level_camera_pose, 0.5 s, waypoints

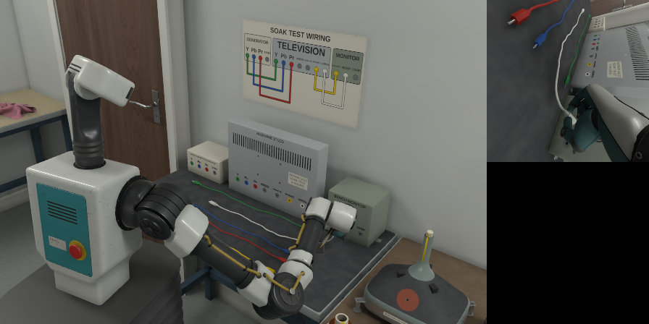R 302 868 1223, 54 77 35, -60 5 80, 0, tips 17 37 105, 19 56 107, 6 46 62, -10 43 56, -22 42 51. Base. Camera 1703, 0 44 90, 100 0 0
R576717556554577535440505580000t500500500i500500500m500500500r500500500l500500500 B500500500

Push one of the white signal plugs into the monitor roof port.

R579721561537580547419502559000t502513495i503486491m500500499r500501499l500501499 B500501500
